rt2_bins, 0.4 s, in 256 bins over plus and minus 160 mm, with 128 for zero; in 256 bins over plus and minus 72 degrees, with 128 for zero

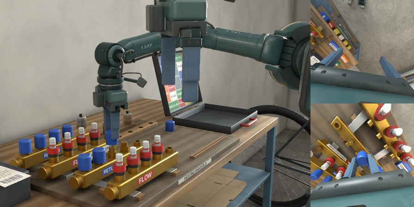R 554 -267 138, 0 0 -100, -30 95 0, 33. L 504 230 362, 0 0 -100, 0 100 0, 110. Base. Camera 660 817 480, -20 -95 -24, -98 20 0

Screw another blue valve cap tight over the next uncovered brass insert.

0 129 128 110 128 128 112 198 128 128 128 128 128 128 0 128 128 128
